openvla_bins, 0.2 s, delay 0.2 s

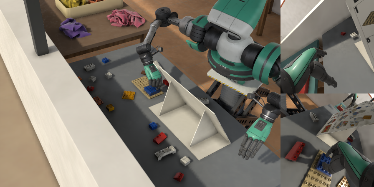R 85 -38 1876, -1 77 64, 53 54 -65, 12, tips 16 28 123, 16 65 123, 7 44 66, -10 41 59, -21 40 54. L 450 218 1390, 0 78 62, 72 -43 55, 96, tips 15 12 123, 21 -106 124, 4 -106 125, -13 -107 122, -28 -104 102. Base. Camera 1189, 0 -78 -63

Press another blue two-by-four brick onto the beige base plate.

128 126 126 128 128 128 52 128 127 128 128 128 128 128 128 128 128 128 128 128 128 129 128 128 128 128 128 128 255 128 128 128 128 128 128 128 128 128 128 128 128 128 128 128 128 128 128
